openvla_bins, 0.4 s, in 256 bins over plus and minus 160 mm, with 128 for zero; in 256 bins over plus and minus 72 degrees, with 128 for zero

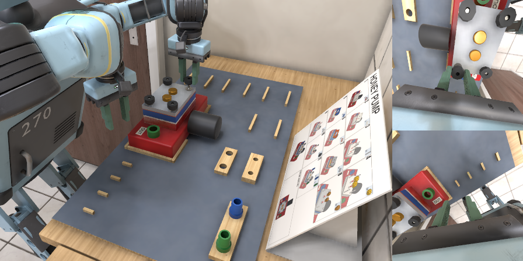R -194 -26 787, -1 78 62, -68 45 -58, 38. L -21 -155 948, -1 79 62, -89 -29 35, 29. Base. Camera 626, 1 -78 -62

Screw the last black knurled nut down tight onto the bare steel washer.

128 128 128 128 128 128 88 128 135 134 128 128 128 48 128 128 128
